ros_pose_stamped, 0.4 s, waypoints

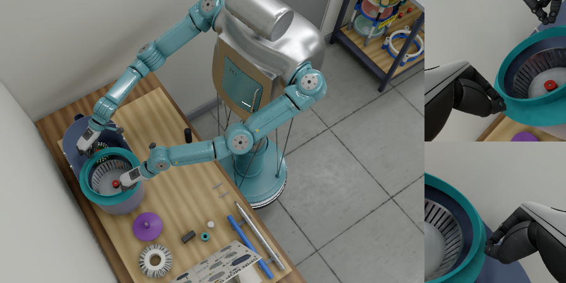R 703 -251 244, 21 1 -98, 98 2 21, 0, tips 14 37 124, 18 48 125, 7 44 68. L 670 -32 246, 19 -7 -98, -92 35 -20, 0, tips 15 -40 125, 17 -51 126, 6 -43 70. Base. Camera 833 634 1775, -30 -34 -89, -73 68 -2
right_pose: {position: {x: 0.7032, y: -0.2508, z: 0.2444}, orientation: {x: 0.697, y: 0.709, z: 0.077, w: 0.073}}
right_gripper: {position: 0.0000}
right_thumb: {thumb_x: 0.0142, thumb_y: 0.0371, thumb_z: 0.1236}
right_index: {index_x: 0.0184, index_y: 0.0484, index_z: 0.1247}
right_middle: {middle_x: 0.0065, middle_y: 0.0437, middle_z: 0.0682}
left_pose: {position: {x: 0.6696, y: -0.0323, z: 0.2458}, orientation: {x: -0.564, y: 0.820, z: -0.081, w: 0.057}}
left_gripper: {position: 0.0000}
left_thumb: {thumb_x: 0.0151, thumb_y: -0.0404, thumb_z: 0.1250}
left_index: {index_x: 0.0169, index_y: -0.0511, index_z: 0.1255}
left_middle: {middle_x: 0.0061, middle_y: -0.0432, middle_z: 0.0700}
base: {forward: 0.0000, left: 0.0000, turn_left: 0.000}

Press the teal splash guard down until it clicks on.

right_pose: {position: {x: 0.7035, y: -0.2512, z: 0.2436}, orientation: {x: 0.697, y: 0.710, z: 0.073, w: 0.075}}
right_thumb: {thumb_x: 0.0143, thumb_y: 0.0404, thumb_z: 0.1226}
right_index: {index_x: 0.0178, index_y: 0.0498, index_z: 0.1248}
right_middle: {middle_x: 0.0065, middle_y: 0.0436, middle_z: 0.0682}
left_pose: {position: {x: 0.6704, y: -0.0332, z: 0.2436}, orientation: {x: -0.564, y: 0.820, z: -0.084, w: 0.057}}
left_thumb: {thumb_x: 0.0151, thumb_y: -0.0444, thumb_z: 0.1230}
left_index: {index_x: 0.0167, index_y: -0.0505, index_z: 0.1253}
left_middle: {middle_x: 0.0061, middle_y: -0.0433, middle_z: 0.0704}
base: {forward: 0.0000, left: 0.0001, turn_left: 0.000}
